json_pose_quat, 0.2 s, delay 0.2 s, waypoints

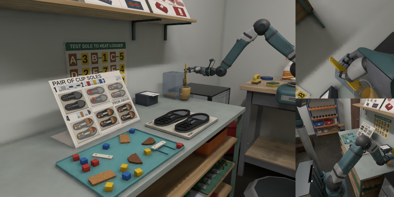R 724 193 215, 63 77 -11, 77 -64 0, 16, tips 15 32 124, 24 62 125, 6 63 125. Base. Camera -62 1590 422, 62 -75 -25, -77 -64 0
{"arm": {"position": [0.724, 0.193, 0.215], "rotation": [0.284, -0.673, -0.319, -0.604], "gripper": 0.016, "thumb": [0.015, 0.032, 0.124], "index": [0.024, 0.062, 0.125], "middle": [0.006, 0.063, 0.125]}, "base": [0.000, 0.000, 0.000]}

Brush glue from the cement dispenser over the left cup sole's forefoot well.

{"arm": {"position": [0.698, 0.251, 0.238], "rotation": [0.278, -0.691, -0.385, -0.545], "gripper": 0.001, "thumb": [0.014, 0.047, 0.120], "index": [0.023, 0.057, 0.124], "middle": [0.006, 0.054, 0.121]}, "base": [0.001, 0.000, 0.000]}
